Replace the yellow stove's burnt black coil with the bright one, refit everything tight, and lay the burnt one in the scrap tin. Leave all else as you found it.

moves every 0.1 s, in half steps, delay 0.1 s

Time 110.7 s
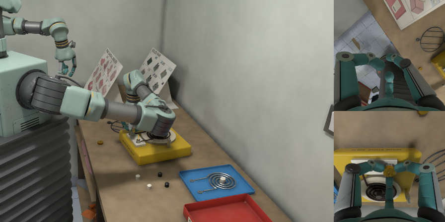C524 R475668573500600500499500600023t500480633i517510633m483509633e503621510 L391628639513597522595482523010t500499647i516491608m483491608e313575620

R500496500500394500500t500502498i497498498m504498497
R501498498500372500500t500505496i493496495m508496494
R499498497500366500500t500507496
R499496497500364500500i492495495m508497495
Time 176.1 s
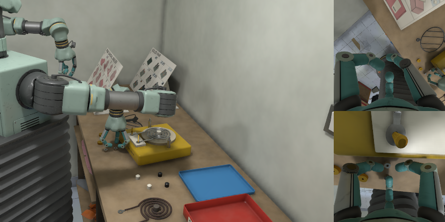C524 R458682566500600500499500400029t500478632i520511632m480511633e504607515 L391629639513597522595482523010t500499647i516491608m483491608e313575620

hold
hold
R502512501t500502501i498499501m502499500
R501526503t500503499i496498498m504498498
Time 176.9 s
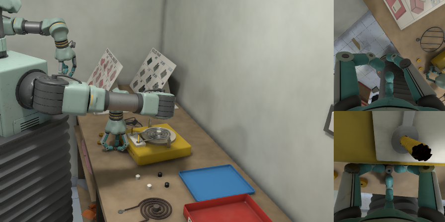C524 R458688566500600500499500400021t500481631i516509631m484509631e503611516 L391629639513597522595482523010t500499647i516491608m483491608e313575620

Rm498501502
R501504498500500500500m497501502
hold
Rt500505500i497498501m501499502
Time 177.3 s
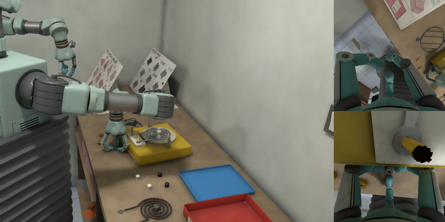C524 R458688567500600500499500400023t500479633i517510632m484510631e503611516 L391628639513597522595481523010t500499647i516491608m483491608e313575620

Rm502498502
Rt500505500i496497500m502498501
Rt500505500i495497500m503498501
Rt500504500i495497499m504497500
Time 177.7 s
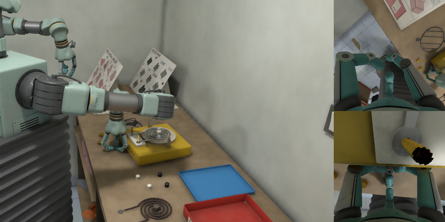C524 R458688567499600500500500400016t500485633i514508633m485509632e503611516 L391628639513597522595482523010t500499647i516491608m483491608e313575620

Rt500504500i495497500
Rt500500499i499499499m499500500
Rt500503497i496497496m502499498
Rt500505496i493495494m506497496
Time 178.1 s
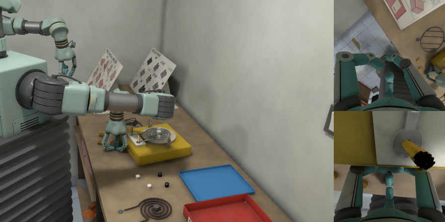C524 R458688567499600500500500400012t500486633i511507634m487508632e503611516 L391629639513597522595482523010t500499647i516491608m483491608e313575620

Rt500507495i491494493m508495495
R499500495t500506496m507496496
R499480495
R500454496
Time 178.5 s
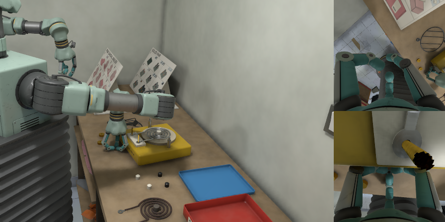C524 R458688567499600500500500400010t500487632i511506632m488507631e504610516 L391629639513597522595482523010t500499647i516491608m483491608e313575620

R507418497
R513396494m507495495
R523386488
R539392482
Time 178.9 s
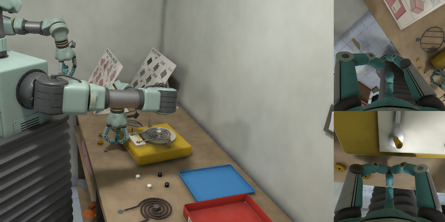C524 R460673566500600500500500400010t500487632i510506632m488508632e506600513 L391629639513597522595482523010t500499647i516491608m483491608e313575620

R565412474
R585436465
R596464462
R590484463
